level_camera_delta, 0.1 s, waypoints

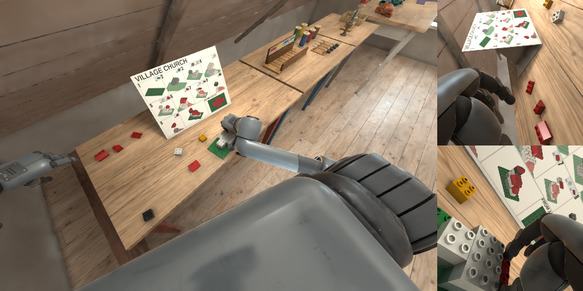R 58 556 437, 18 94 29, -65 -11 75, 17, tips 14 23 123, 25 67 125, 6 45 64, -14 43 57. L -513 437 190, -28 86 42, -63 17 -76, 47, tips 17 -3 124, 27 -89 125, 6 -44 75, -13 -40 67. Camera 602, 0 84 54, 100 0 0

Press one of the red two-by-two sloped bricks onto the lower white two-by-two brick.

R501483500500501499513t502490500i501512500m500499505r500498505 L582533568513507477499t500501500i500500500m500500499r500500500
